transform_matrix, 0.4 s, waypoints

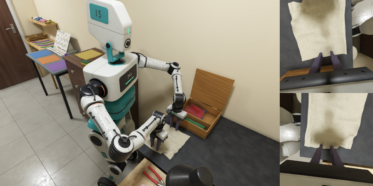R 366 -96 26, -1 0 -100, 96 -29 -1, 33. L 430 116 27, 0 1 -100, -96 29 0, 35. Base. Camera 546 -701 883, -35 74 -58, 90 43 0
right matrix: 0.294 0.956 -0.014 0.366 0.956 -0.294 -0.002 -0.096 -0.006 -0.013 -1.000 0.026; gripper: 0.033
left matrix: -0.293 -0.956 -0.002 0.430 -0.956 0.293 0.006 0.116 -0.005 0.004 -1.000 0.027; gripper: 0.035
base: 0.000 0.000 0.000

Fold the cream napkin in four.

right matrix: 0.292 0.956 -0.014 0.366 0.956 -0.292 -0.006 -0.097 -0.010 -0.012 -1.000 0.014
left matrix: -0.296 -0.955 0.000 0.430 -0.955 0.296 0.004 0.117 -0.004 0.001 -1.000 0.014; gripper: 0.034
